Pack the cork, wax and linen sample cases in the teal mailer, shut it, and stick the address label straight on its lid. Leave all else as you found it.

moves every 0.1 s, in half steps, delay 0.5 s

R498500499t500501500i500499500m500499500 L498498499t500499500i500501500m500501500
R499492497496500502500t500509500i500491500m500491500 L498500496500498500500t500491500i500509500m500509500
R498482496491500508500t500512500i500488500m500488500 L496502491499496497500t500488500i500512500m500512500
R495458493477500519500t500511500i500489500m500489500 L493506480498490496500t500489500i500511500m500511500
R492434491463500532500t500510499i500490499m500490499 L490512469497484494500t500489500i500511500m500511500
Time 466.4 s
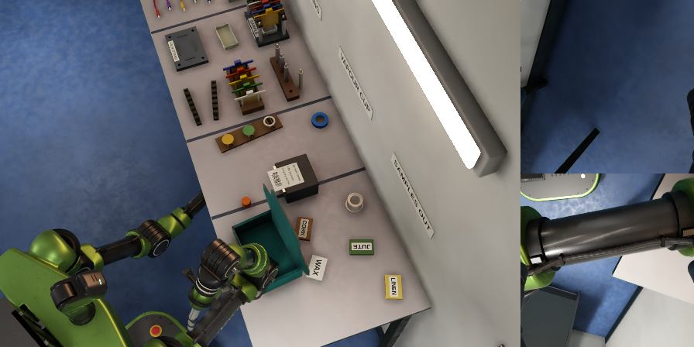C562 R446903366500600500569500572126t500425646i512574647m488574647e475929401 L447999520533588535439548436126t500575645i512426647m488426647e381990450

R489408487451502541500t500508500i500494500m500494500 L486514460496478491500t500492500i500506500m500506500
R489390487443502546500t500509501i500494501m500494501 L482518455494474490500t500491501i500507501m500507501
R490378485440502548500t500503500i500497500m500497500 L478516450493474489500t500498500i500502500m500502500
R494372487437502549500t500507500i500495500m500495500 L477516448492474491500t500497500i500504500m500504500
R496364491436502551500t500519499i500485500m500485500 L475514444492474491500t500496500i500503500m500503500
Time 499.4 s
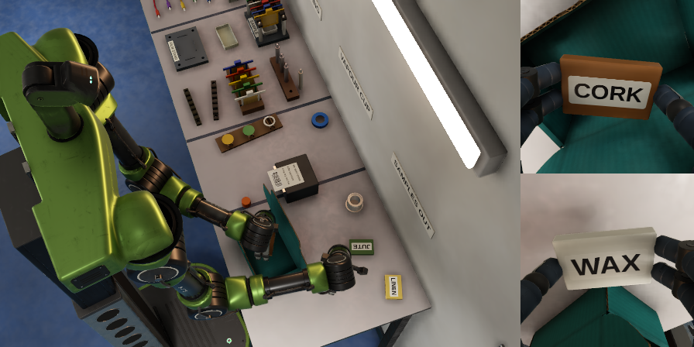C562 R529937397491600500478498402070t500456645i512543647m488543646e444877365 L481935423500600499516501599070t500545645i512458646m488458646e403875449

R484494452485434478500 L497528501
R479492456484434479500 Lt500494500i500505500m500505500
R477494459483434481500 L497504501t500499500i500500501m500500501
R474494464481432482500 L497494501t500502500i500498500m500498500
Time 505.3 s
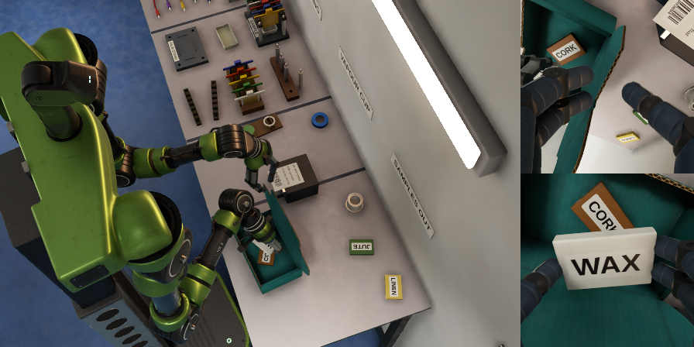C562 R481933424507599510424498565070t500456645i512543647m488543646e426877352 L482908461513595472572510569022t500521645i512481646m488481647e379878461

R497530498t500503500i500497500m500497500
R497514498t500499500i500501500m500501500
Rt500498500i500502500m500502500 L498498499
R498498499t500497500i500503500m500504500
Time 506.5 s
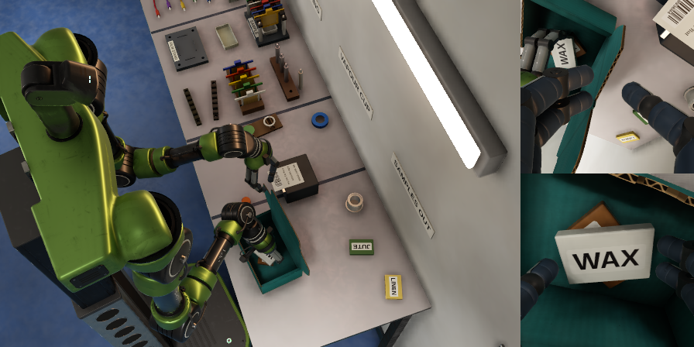C562 R481949423507599510424498565082t500450645i512549647m488549647e426877352 L482908461513595472572510569022t500521645i512481646m488481647e379878461

R564398401496496507500t500505500i500496500m500496500
R578404404496494507500t500502500
R596416414496490507500t500504500i500497500m500497500
R615430425496484507500t500500501
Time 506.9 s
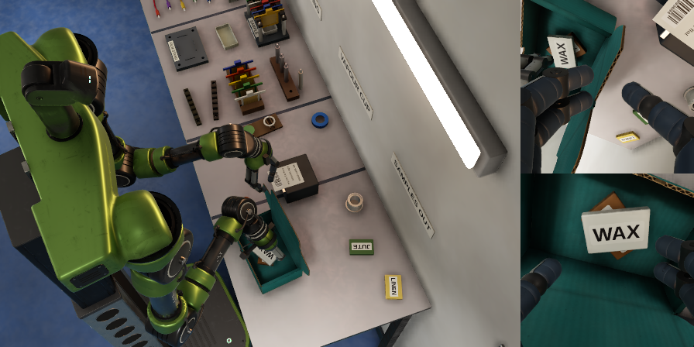C562 R483932417505599510425497566073t500454645i512545647m488545647e422877348 L482908461513595472572510569022t500521645i512481646m488481647e379878461

R631452442495478504500t500499500
R643474456495474504500t500499500
R650500472495470501500
R652522484496468500500
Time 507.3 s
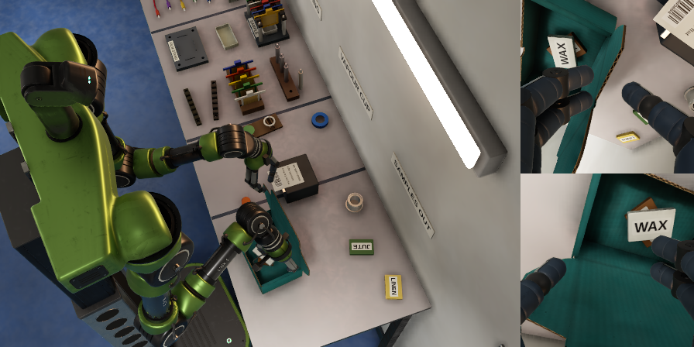C562 R494915401500600509424494564066t500458645i512542647m488541647e418877352 L482908461513595472572510569022t500521645i512481646m488481647e379878461

R648542496497466498500
R643558504498466496500
R637570510499466495500
R634580515498466492500
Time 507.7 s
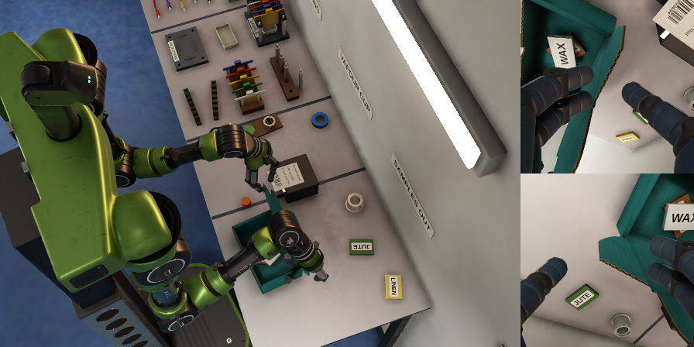C562 R515907392495600507417492555065t500458646i512541647m488540647e432878363 L482908461513595472572510569022t500521645i512481646m488481647e379878461

R629588517498466492500
R626592518498466492500
R617594517498466492500
R608592516498468492500
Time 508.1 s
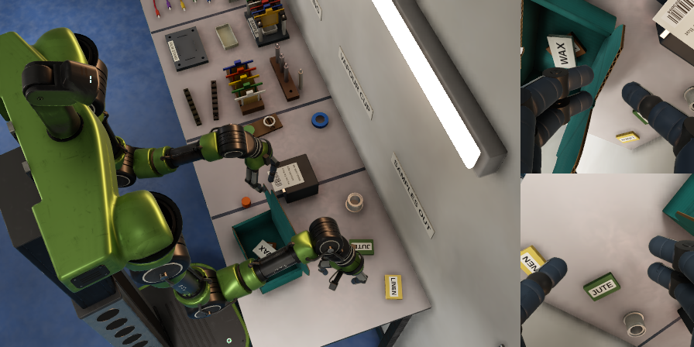C562 R539914391494600504408492538065t500459645i512541647m488540647e449877369 L482908461513595472572510569022t500521645i512481646m488481647e379878461

R584576514498476492500
R559556513500482493500
R530530508
R510514506
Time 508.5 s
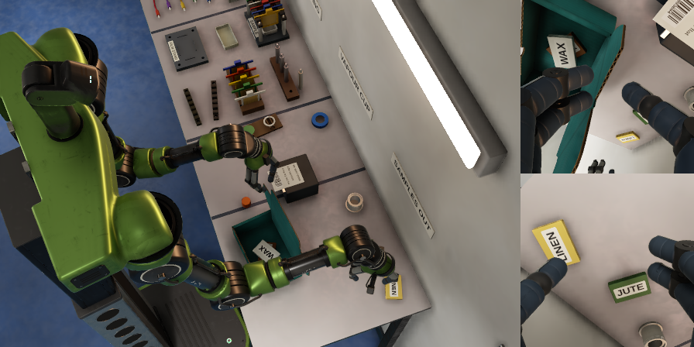C562 R561928393496600501402496520065t500459645i512540647m488540647e465872373 L482908461513595472572510569022t500521645i512481646m488481647e379878461

hold
hold
hold
hold
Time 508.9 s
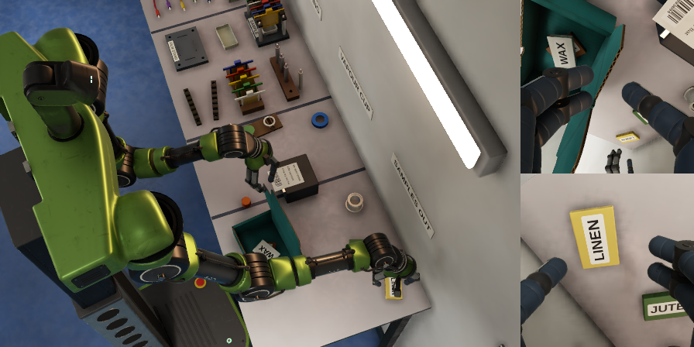C562 R575941394499600500400499506065t500459645i512540647m488540647e476866375 L482908461513595472572510569022t500521645i512481646m488481647e379878461

R499510502 L494498510
R499522502499498502500 L485496522
R499544502 L474494541
R498558503500498504500 L466496554
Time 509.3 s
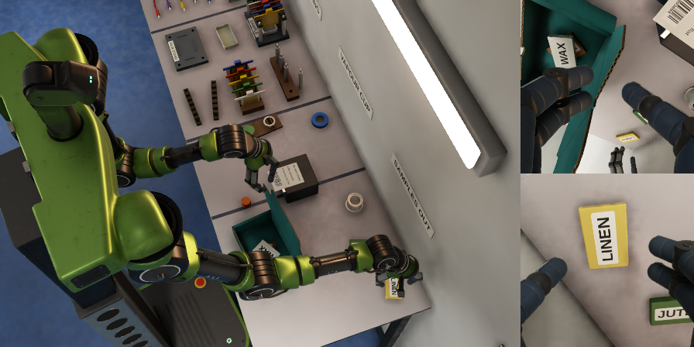C562 R576942395500600500400500505065t500459645i512540647m488540647e477866375 L482908461513595472572510569022t500521645i512481646m488481647e379878461

R498562503 L468500555
R498556503 L474502545
R497542501 L484502528
R498528499t500504500i500496500m500496500
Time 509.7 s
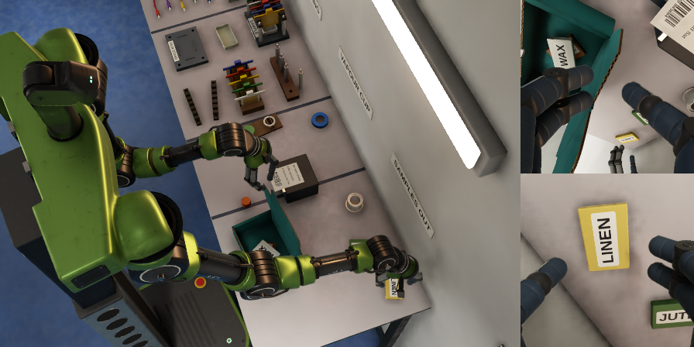C562 R576945395499600500400499505065t500459645i512540647m488540647e478865375 L481908464513595472572510569022t500521645i512481646m488481647e378878461

R498514499t500505500i500495500m500495500 L496500502
Rt500505500i500495500m500495500
R496502500t500505500i500495500m500495500
Rt500505500i500495500m500495500
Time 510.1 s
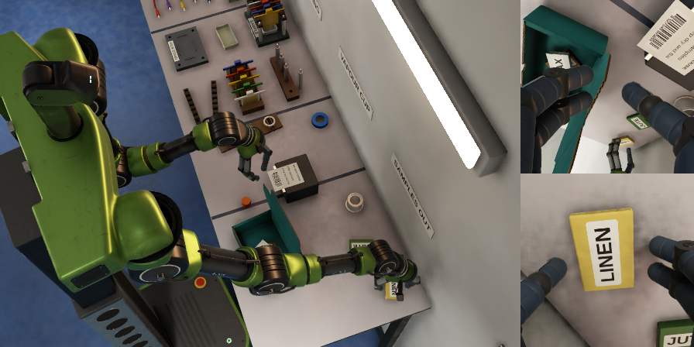C562 R577955396498600500400498504065t500459645i512540647m488540647e484861377 L476908472513595472572510569022t500521645i512481646m488481647e375878460

Rt500505500i500495500m500495500
Rt500505500i500495500m500495500
Rt500505500i500495500m500495500
Rt500501500i500495500m500495500
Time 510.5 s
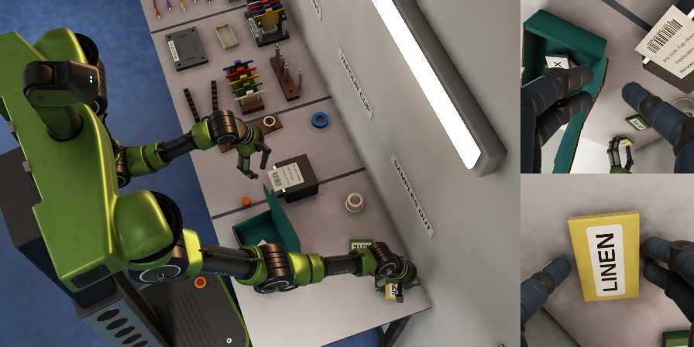C562 R577957396498600500400498504055t500463645i512535647m488535647e486860377 L476908472513595472572510569022t500521645i512481646m488481647e374878460

Rt500503499i500498499m500498499
Rt500507499i500496499m500496499
Rt500512497i500493498m500493498
R496500500t500513498
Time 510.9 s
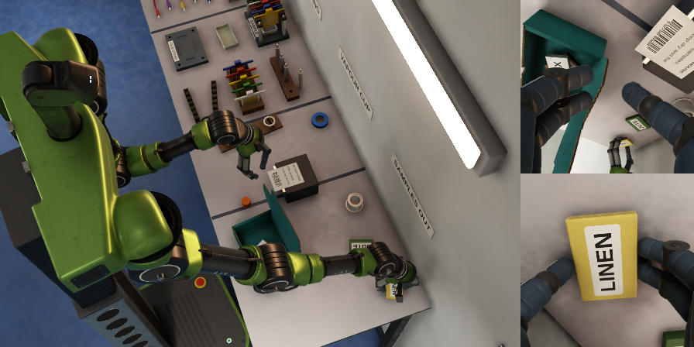C562 R577957396499600500400499504047t500466646i512530647m488530647e486860377 L476908472513595472572510569022t500521645i512481646m488481647e375878460

R494492499i500492498m500492498
R494480499
R484458495500502500500i500491498
R472434493500506500500m500491498
R442410485499512502500
R417396480499518502500
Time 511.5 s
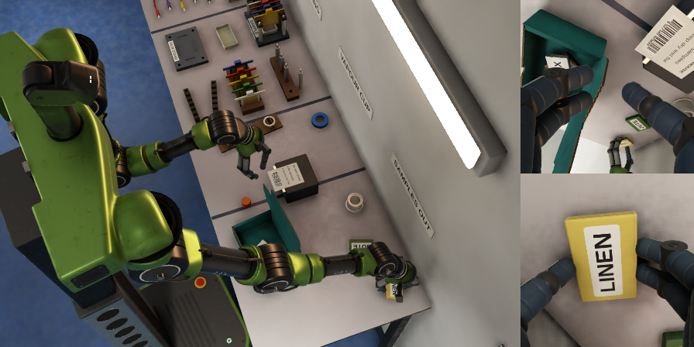C562 R577957396498600500400498504045t500467645i512530647m488530646e486860377 L476908472513595472572510569022t500521645i512481646m488481647e375878460

R397388475497522501500
R386388473497524501500
R379390474499524502500
R375394476499524502500
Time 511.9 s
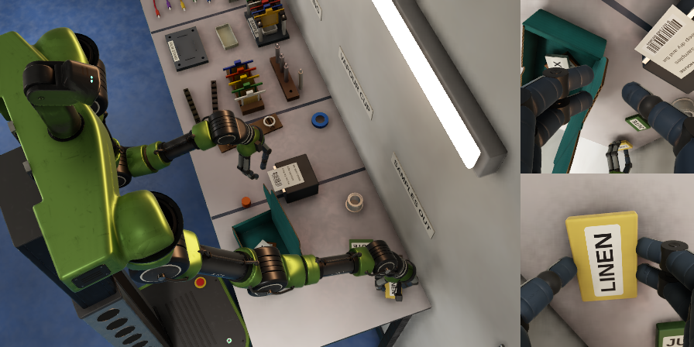C562 R574950395498600500400498506045t500468645i512530646m488530646e476866375 L476908472513595472572510569022t500521645i512481646m488481647e374878460

R371400479499524502500
R367406483499524502500
R360414486500524500500
R356422493500524500500
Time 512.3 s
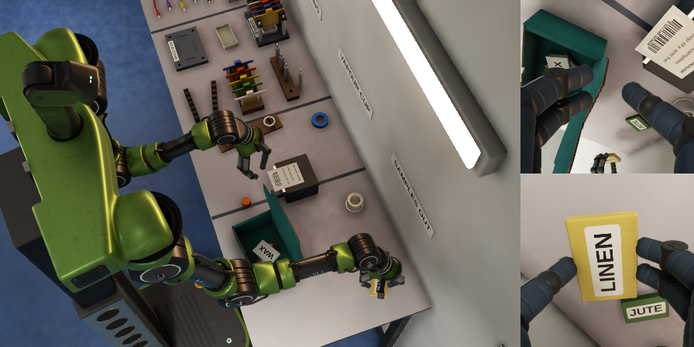C562 R558932391498600499402498518045t500468645i512530646m488530646e456875371 L476908472513595472572510569022t500521645i512481646m488481647e375878460

R350436503500522500500
R349452514500522500500
R349476533502520501500
R355500550502518501500
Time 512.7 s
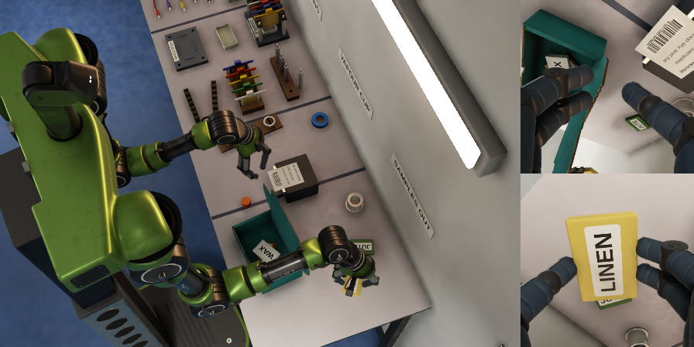C562 R538916388498600500405498531045t500468645i512530646m488530646e439878366 L476908472513595472572510569022t500521645i512481646m488481647e375878460

R368528569501514503500
R384552585499510502500
R404574597500508500500
R423588606
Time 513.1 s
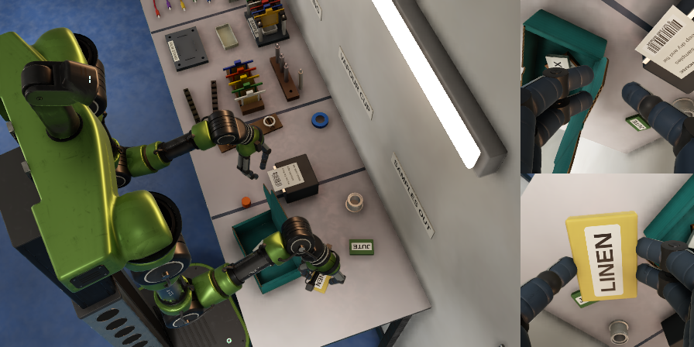C562 R514906389499600500410499543045t500468645i512530646m488530646e423878359 L476908472513595472572510569022t500521645i512481646m488481647e375878460

R440596608502504501500
R452596606
R467580589
R478560566
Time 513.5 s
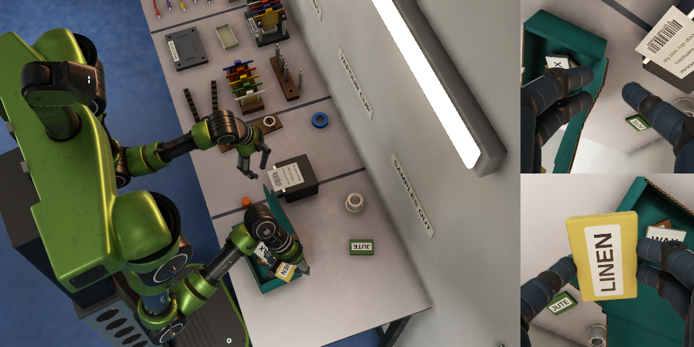C562 R492910400499600500413499550045t500468645i512530646m488530646e419876349 L476908472513595472572510569022t500521645i512481646m488481647e375878460

R488534537
hold
hold
hold
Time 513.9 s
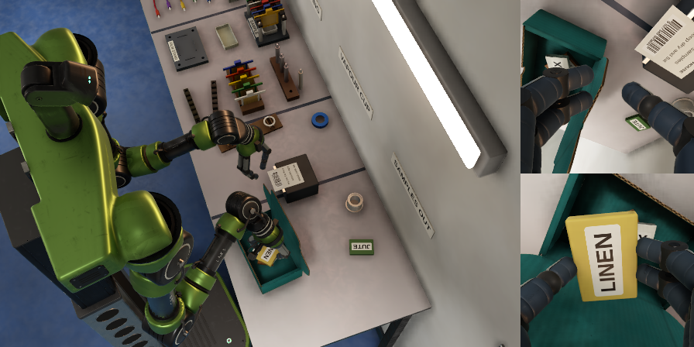C562 R483925417499600500414499552045t500468645i512530646m488530646e426877352 L476908472513595472572510569022t500521645i512481646m488481647e375878460

hold
hold
R498508499 L503498490
R498522499 L510496478
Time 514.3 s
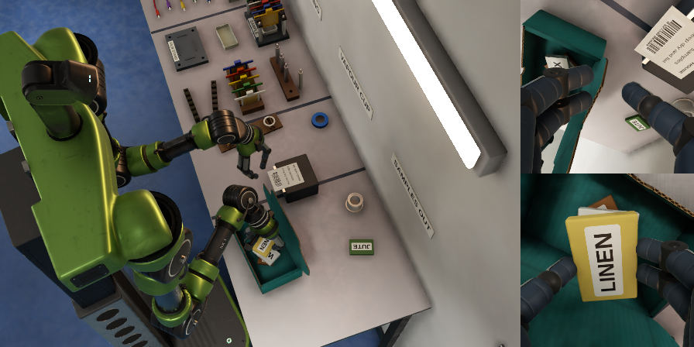C562 R481931423499600501414499552045t500468645i512530646m488530646e427878355 L476908472513595472572510569022t500521645i512481646m488481647e375878460

R498548496 L521496456
R498568496 L528498444
R499580497 L527500442
R498576499 L522502455
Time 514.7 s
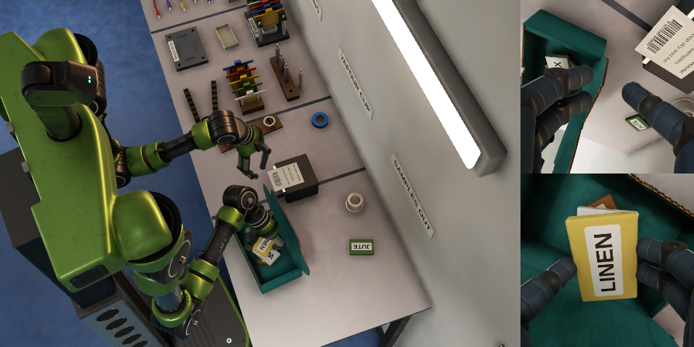C562 R481932423499600501414498551045t500468645i512530646m488530646e427878355 L476908472513595472572510569022t500521645i512481646m488481647e375878460

R498560499 L512502472
R498540499t500508499i500493499m500493499 L504502486
R498520499t500503500i500498500m500498500
Rt500499500i500501500m500501500
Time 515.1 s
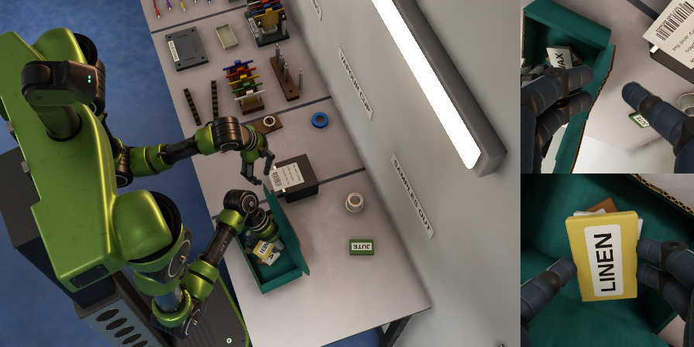C562 R481941423499600501414498551045t500468645i512530646m488530646e428878355 L480908464513595473572510569022t500521645i512481646m488481647e378878461

Rt500498500i500502500m500502500
R498500499t500497500i500503500m500503500
Rt500496500i500504500m500504500
Rt500494500i500507500m500507500
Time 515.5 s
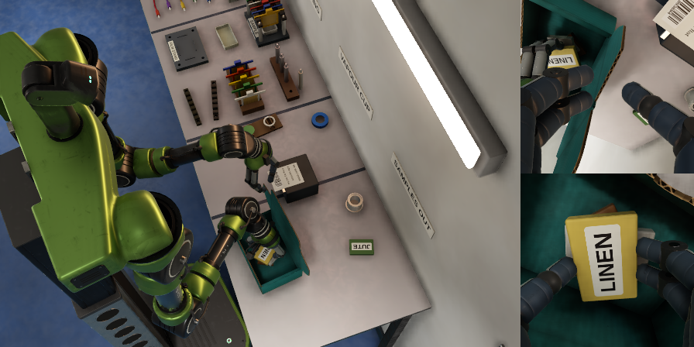C562 R481950423499600501414498551046t500467645i512530647m488530647e428878356 L482908461513595473572510569022t500521645i512481646m488481647e379878461

Rt500496500
hold
hold
hold
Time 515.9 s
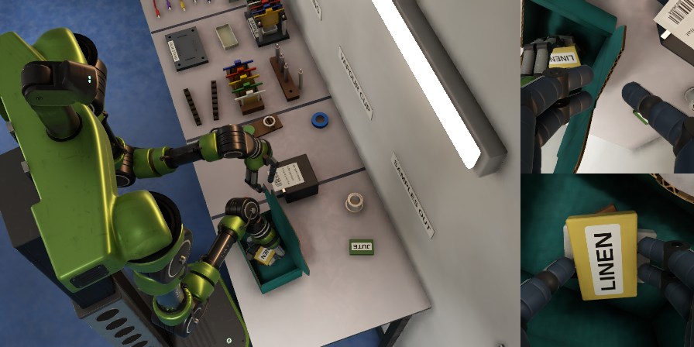C562 R481950423499600501414498551052t500464645i512533647m488533647e428878356 L482908461513595472572510569022t500521645i512481646m488481647e379878461

R498498499
R498492499
R498476499
R498456496
R501426487502496501500
R504400472505488503500t500504500i500496500m500496500 L498498499
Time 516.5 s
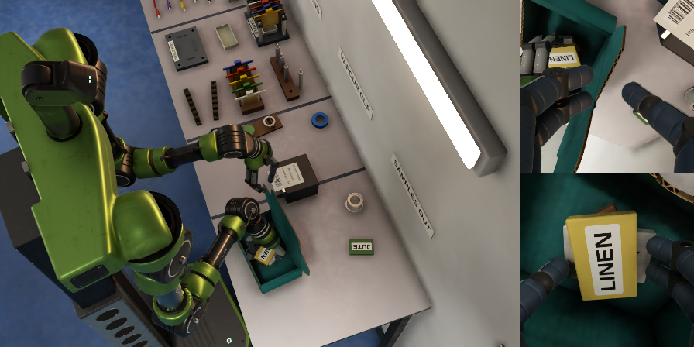C562 R481950423499600501414498551061t500460645i512539647m488538647e428878356 L482908461513595472572510569022t500521645i512481646m488481647e379878461

R511384449510478503500t500512500i500488500m500488500
R520378429515468502500t500512500i500488500m500488500
R532380417518462501500t500512500i500488500m500488500
R545382415520460498500t500506500i500495500m500495500
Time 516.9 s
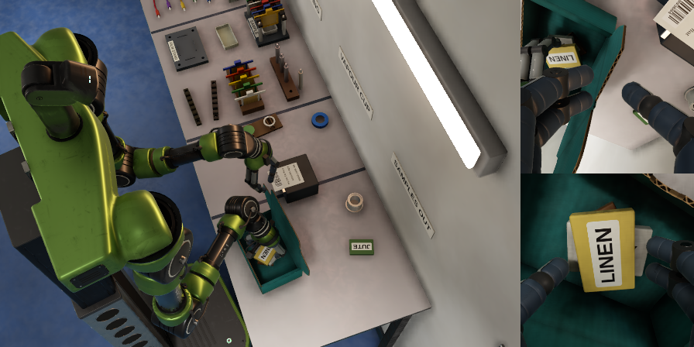C562 R481944423499600501414498551061t500460645i512539647m488539647e427878355 L482908461513595472572510569022t500521645i512481646m488481647e379878461

R563390423522458499500t500504499i500496499m500497499
R582402434523456497500t500503500i500496500m500497500
R602430451524452498500t500505500i500495500m500495500
R611460465524452498500i500495500
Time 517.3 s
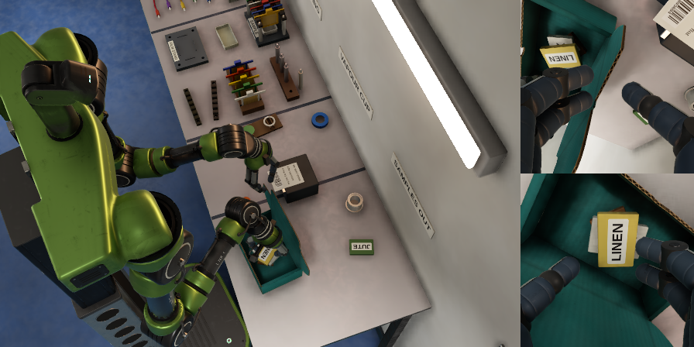C562 R484925413496600508407493537038t500472646i512528647m488527647e419876346 L482908461513595472572510569022t500521645i512481646m488481647e379878461

R598488478522458499500t500501500i500499500m500499500
R573504487516468500500t500505499i500496499m500496499
R539508493t500501500i500499500m500499500
R515506495t500504499i500497499m500497499
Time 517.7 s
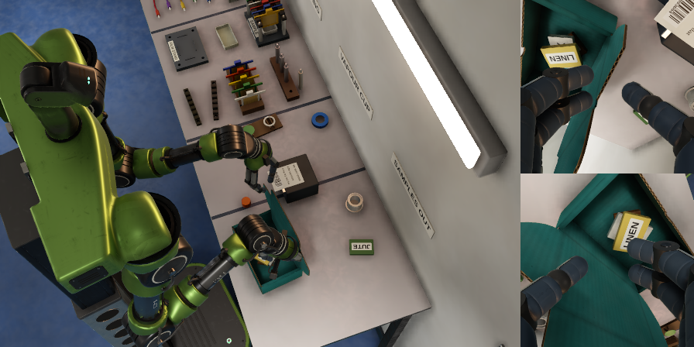C562 R496909402492598520401490512029t500477645i512522647m488523647e411875351 L482908461513595472572510569022t500521645i512481646m488481647e379878461

Rt500499500i500500501m500500501
hold
Rt500498501
hold
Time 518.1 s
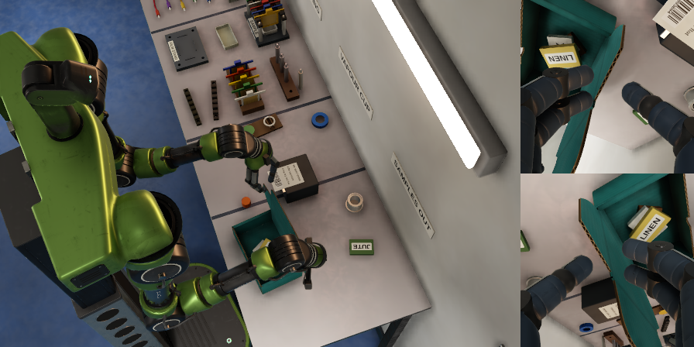C562 R510908400487595528401489491021t500481645i512519646m488519646e420877360 L482908461513595472572510569022t500521645i512481646m488481647e379878461

hold
R499506502 L500506500
R497516501 L497516501
R497532501500498500500 L497532501
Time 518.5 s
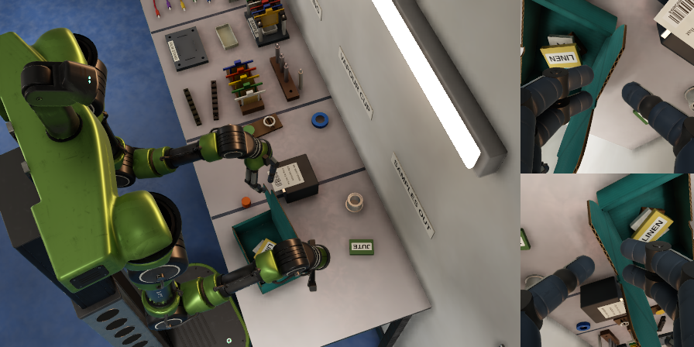C562 R510908399487595528401489490022t500481645i512519647m488519647e420877360 L482908461513595472572510569022t500521645i512481646m488481647e379878461

R499546502t500505500i500494500m500495500 L497546501t500496500i500504500m500504500
R499552502m500494500 L497552501i500505500m500505500
R500548500t500506500i500493500m500494500 L497548501t500496500m500505500
R498534499t500506499i500493499m500494499 L497536501t500496500i500505500m500505500
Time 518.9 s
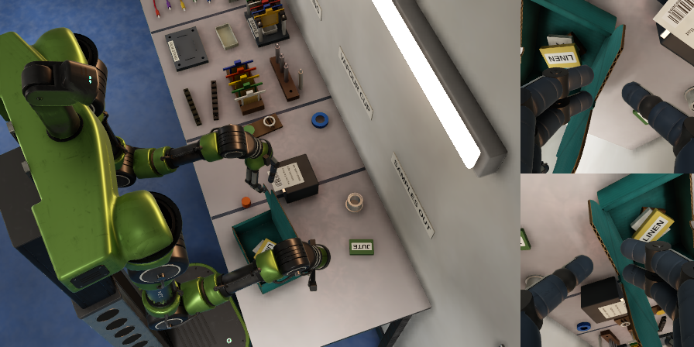C562 R510909400487595528401489491022t500480646i512519647m488519647e420877360 L482909461513595472572510569022t500521645i512481646m488481647e379878461

R498522499t500506500i500493500m500494500 L497522501t500496500i500505500m500505500
Rt500505500i500494500m500494500 Lt500496500i500505500m500505500
Rt500499500i500494500m500499500 Lt500496500i500505500m500505500
R496502500500504500500t500503498i500498498m500496498 L498500499500498500500t500496500i500505500m500505500
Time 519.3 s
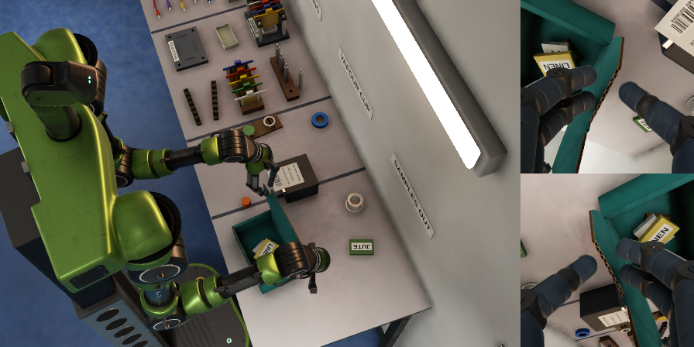C562 R510917400487595528401489490013t500484646i512514647m488515647e418877360 L482917461513595472572510569015t500517645i512485647m488485647e377878461

R496502500500508500500t500508496i500495497m500492496 L497500498500492500500t500501500i500505500m500500499
R490500497499518502500t500514494i500492495m500489495 L493500496499482502500t500498499i500501499m500503498
R486500496499530502500t500513494i500492496m500488495 L488500493497468501500t500492497i500504498m500507497
R481498493500544504500 L484500488496456502500t500486494i500508496m500511496
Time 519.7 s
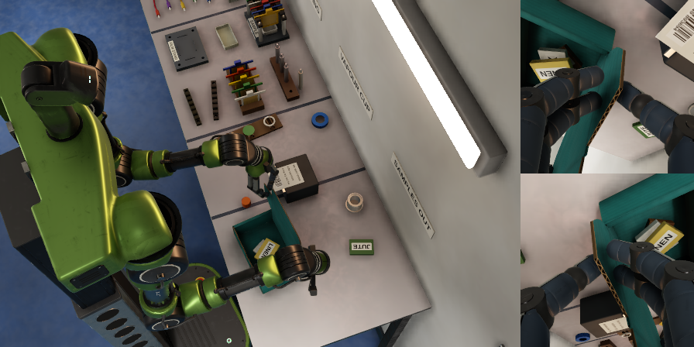C562 R510919400487595528401489490003t500489646i512507647m488511648e418877360 L482920461513595472572510569006t500513645i512490647m488490647e377878461

R477498496500552504500m500488495 L481498485496448502500t500485493i500509496m500513495
R474498497500558507500 L481498482494444503500t500487494m500514494
R475498499500558507500 L483498481494442503500
R476500502502558508500 L484500479491442504500
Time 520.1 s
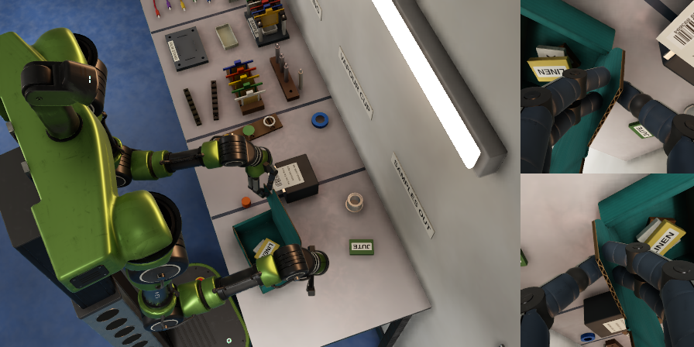C562 R510920400488595529401489498000t500491644i512504645m488510646e416877359 L482920461515595473566511575003t500512645i512494646m488490647e376878461

R475500504505558507500 L487500479491440504500
R475500507505560507500 L488500477490442501500
R474500508508560507500 L491500476488442500500
R475500511509558508500 L492500474488442497500
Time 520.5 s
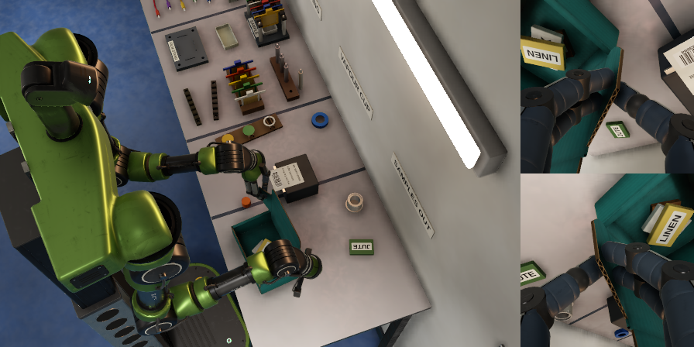C562 R506920399494595531405485528000t500491644i512504645m488510646e412876356 L479920458521595476541514590000t500510644i512497645m488491647e375878462

R476500514510558506500 L494500474488442497500
R477500516513558505500 L497500473487442495500
R476500518516556505500 L498500471486444492500
R472504516521548500500 L495504469487450486500
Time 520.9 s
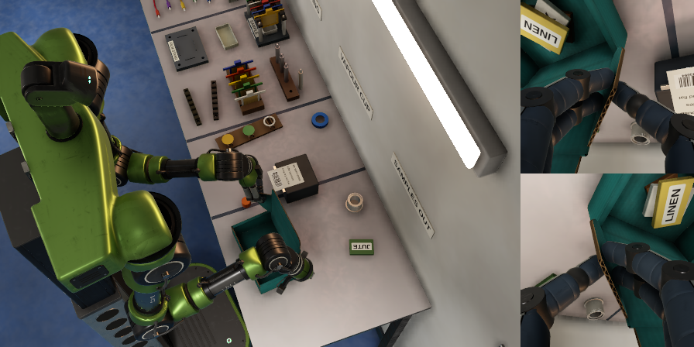C562 R503920400502594535420480556000t500491644i512504645m488510646e411875353 L477920455528594479509519598000t500510644i512497645m488491646e375878462

R469508510522540494500t500511495i500491496 L488508470490460478500i500508496m500511495
R463518500526524483500 L475518472496476467500
R458524489529510473500 L464524474501492459500t500489495i500510495m500509496
R453532482534496464500i500489495 L456532477505504452500
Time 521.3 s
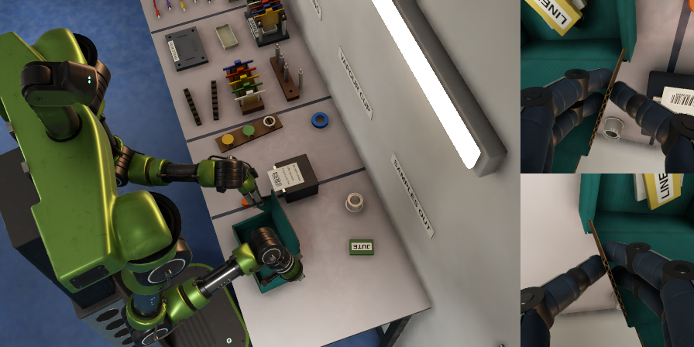C562 R499920402511591539443474578000t500492644i512505645m488509646e409875350 L477920451537591483478526594000t500509644i512496645m488492646e377878462

R454536480537490459500 L454536480508510447500
R458540480536486458500 L459540483508514447500
R463540483533486459500 L464540486509514448500t500492497i500509496m500507497
R473534487526488467500t500510496i500488494m500491496 L474534489508514458500t500497499i500503499m500502499
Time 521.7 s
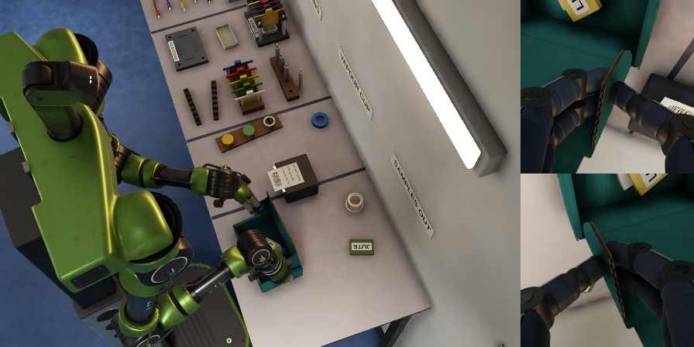C562 R495922403524584548455466583000t500492644i512506646m488508646e401871343 L474922447553584488466534588000t500509644i512494646m488493646e369877465

R480526491519490474500 L481526493505510471500t500501500i500499500m500499500
R490516494 L490514497503506483500t500502500i500498500m500498500
Ri500487493 Lt500503500i500497499m500497500
L495498497t500504500i500496499m500496499
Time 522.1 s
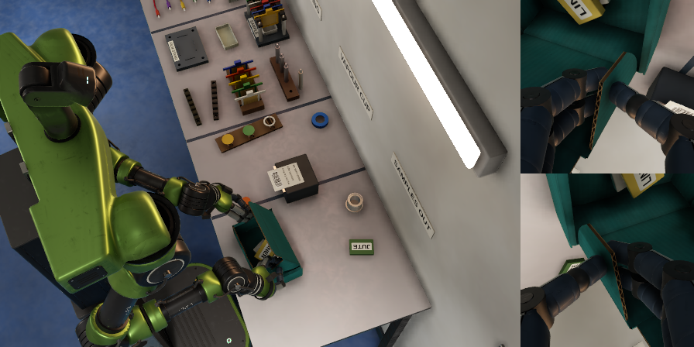C562 R488928400538566565442463572000t500492644i512506646m488508646e384861338 L468928444575566488482537591000t500509644i512494646m488493646e355874475

L487490495m500497500
L473476491499500502500t500510501i500490500m500491500
L461464484495496501500t500511501i500491501
L452448472483490502500t500510501m500493501
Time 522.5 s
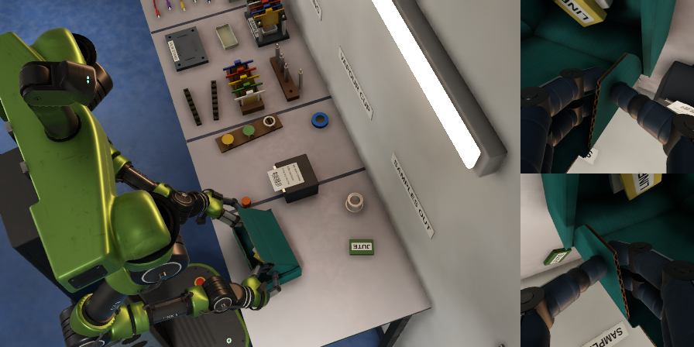C562 R486930399542556571435464567000t500492644i512506646m488508646e377858343 L465931443582555486491536593003t500511644i512492646m488491646e352872480

Rt500509497i500487493m500489495 L448438463470480504500t500503501
R500502500500500500500 L456430452456472504500t500498500
L468428444448466507500t500496500m500499500
L482430439442462508500
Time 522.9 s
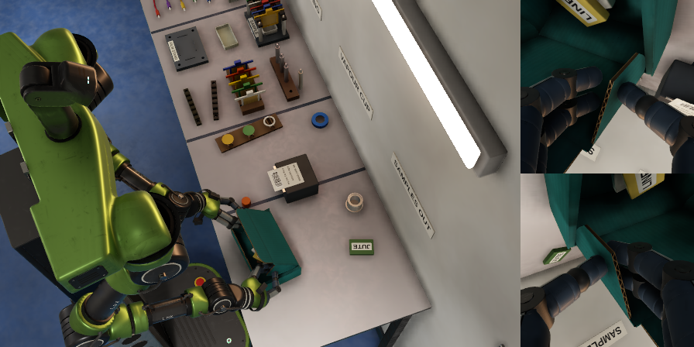C562 R486931399542556571435464567000t500492644i512506646m488509646e377858343 L462928442582555486491537593020t500521645i512484646m488484646e351871484

L494434439440460507500
L506440441439460509500
L517444443439460509500
L527450446439460509500
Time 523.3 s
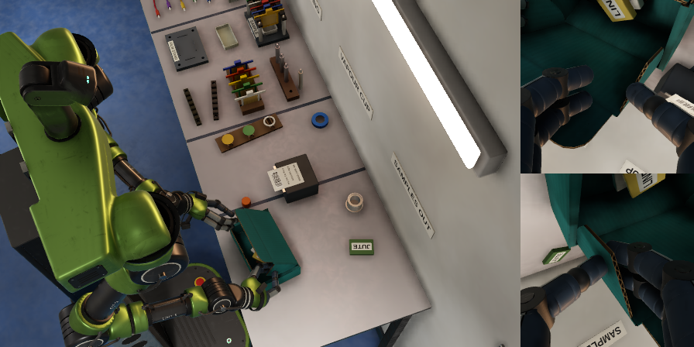C562 R486930399542556571435464567000t500492644i512506646m488510646e377858343 L454917435583554486478554581025t500523645i512481646m488481647e353869490

L533456447440460507500
L539466453440460507500
L541472457440462507500
L545480462440462507500
